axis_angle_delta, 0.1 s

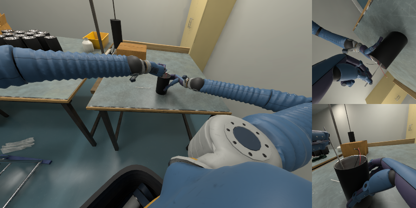R 471 -637 70, 64 52 -57, 70 -70 15, 92, tips 15 -15 141, 23 93 142, 6 90 142, -11 85 137. L 499 -578 214, 49 -86 -15, 86 45 25, 0, tips 15 -34 144, 24 -46 142, 6 -45 142, -9 -33 66. Camera 119 -72 506, 41 -58 -70, -74 -66 12

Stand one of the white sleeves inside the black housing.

right position: 0.0 0.0 0.0; gripper: 7.7; thumb: 0.0 0.5 0.1; index: 0.0 -0.4 0.0; middle: 0.0 -0.1 0.0; ring: 0.0 0.0 0.0
left position: 0.0 0.0 -1.8; rotation: 0.50 0.85 0.19 0.1; gripper: 0.0; thumb: 0.0 -0.2 0.0; index: 0.0 0.1 0.0; middle: 0.0 0.2 -0.1; ring: 0.0 0.0 0.0
